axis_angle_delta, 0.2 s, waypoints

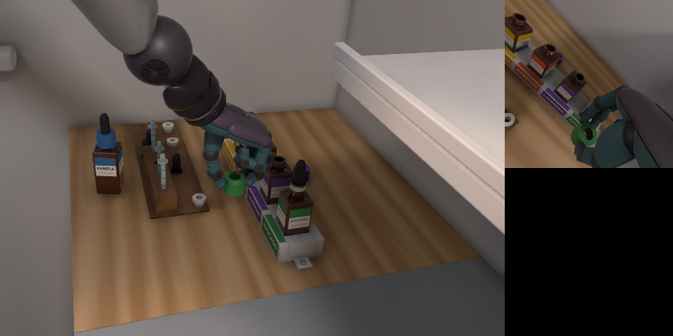R 425 -354 125, 0 0 -100, 89 -45 0, 26, tips 15 25 124, 24 65 126, 6 67 125, -10 41 58, -22 41 53. Base. Camera -84 -709 534, 71 46 -53, 57 -82 7

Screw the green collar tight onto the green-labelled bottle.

position: 2.9 -3.2 6.2; rotation: 0.04 0.04 1.00 5.3; gripper: 1.1; thumb: 0.1 0.7 -0.1; index: -0.1 -0.5 -0.1; middle: 0.0 -0.3 -0.1; ring: 0.0 0.0 0.0; little: 0.0 0.0 0.0
base: 0.0 0.0 0.0
